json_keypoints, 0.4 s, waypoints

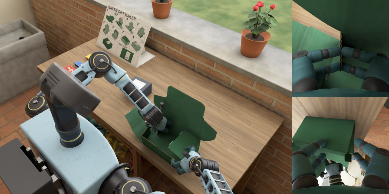R 428 -150 78, 29 64 -71, -95 12 -28, 59, tips 19 -38 129, 19 37 129, -19 38 130, -19 -42 129. L 516 57 48, 46 20 -87, 39 -92 -1, 0, tips 19 8 105, 19 -6 105, -19 -6 105, -19 7 105. Base. Camera -128 -483 1045, 52 51 -69, 70 -71 0
{"right": {"points": [393.5, -227.0, 163.2, 465.3, -154.8, 88.7, 390.4, -145.6, 66.7], "thumb": [18.8, -38.3, 128.9], "index": [18.6, 36.5, 129.4], "middle": [-18.6, 38.2, 130.2], "ring": [-18.6, -42.4, 128.7]}, "left": {"points": [460.9, 32.6, 152.3, 519.6, 47.4, 48.2, 511.9, 65.8, 48.3], "thumb": [18.7, 7.8, 104.6], "index": [18.6, -5.8, 104.6], "middle": [-18.6, -6.2, 105.4], "ring": [-18.6, 6.9, 105.5]}, "base": [0.0, 0.0, 0.000]}

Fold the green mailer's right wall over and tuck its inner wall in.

{"right": {"points": [411.0, -179.6, 179.8, 446.4, -146.5, 69.0, 416.7, -144.7, 64.1], "thumb": [18.2, -18.4, 124.8], "index": [18.6, 7.0, 120.9], "middle": [-18.6, 6.4, 122.1], "ring": [-18.6, -7.3, 120.9]}, "left": {"points": [461.5, 31.7, 150.2, 519.9, 46.8, 46.0, 512.1, 65.5, 46.3], "thumb": [18.7, 4.1, 102.8], "index": [18.6, 3.4, 96.6], "middle": [-18.6, 2.8, 98.9], "ring": [-18.6, -3.2, 98.1]}, "base": [0.0, 0.1, 0.001]}
